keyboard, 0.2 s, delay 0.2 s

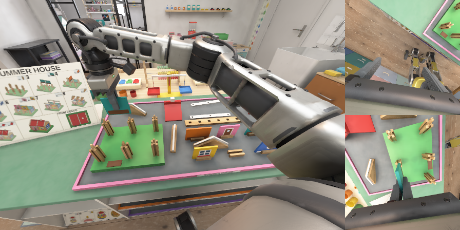R -200 251 331, 0 100 0, 10 0 -99, 5. L -378 121 -37, 0 100 0, 91 0 42, 110. Base. Head -25 42. Camera 439, 0 67 74, 100 0 0

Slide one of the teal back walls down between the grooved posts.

R> a3 f7 x5
